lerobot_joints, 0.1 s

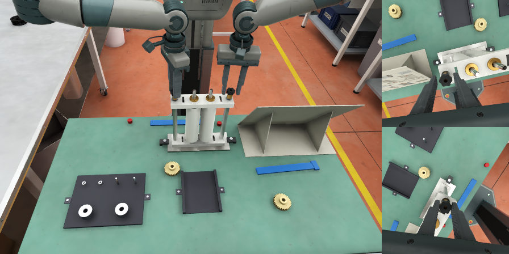R joints 91 31 -100 129 -95 82 167, 445 -103 1053, 0 0 -100, -94 -35 0, 28. L joints 105 27 -117 129 -92 66 -86, 445 98 1054, 0 0 -100, -9 -100 0, 40. Torso joints 845. Base. Camera 1111 -111 1602, -67 7 -74, 7 100 4
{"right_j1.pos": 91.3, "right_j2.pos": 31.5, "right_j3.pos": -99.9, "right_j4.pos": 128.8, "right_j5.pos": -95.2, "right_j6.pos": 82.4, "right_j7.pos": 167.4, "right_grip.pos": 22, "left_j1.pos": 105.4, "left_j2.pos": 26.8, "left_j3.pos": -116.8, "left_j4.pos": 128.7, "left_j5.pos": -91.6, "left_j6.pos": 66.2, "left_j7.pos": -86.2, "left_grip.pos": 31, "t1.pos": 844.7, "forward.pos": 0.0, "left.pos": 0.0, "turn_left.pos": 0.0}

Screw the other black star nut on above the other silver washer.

{"right_j1.pos": 91.4, "right_j2.pos": 31.5, "right_j3.pos": -100.1, "right_j4.pos": 128.8, "right_j5.pos": -95.1, "right_j6.pos": 82.2, "right_j7.pos": 161.4, "right_grip.pos": 31, "left_j1.pos": 104.9, "left_j2.pos": 27.0, "left_j3.pos": -116.3, "left_j4.pos": 128.6, "left_j5.pos": -91.6, "left_j6.pos": 66.7, "left_j7.pos": -50.8, "left_grip.pos": 31, "t1.pos": 844.3, "forward.pos": 0.0, "left.pos": 0.0, "turn_left.pos": 0.0}
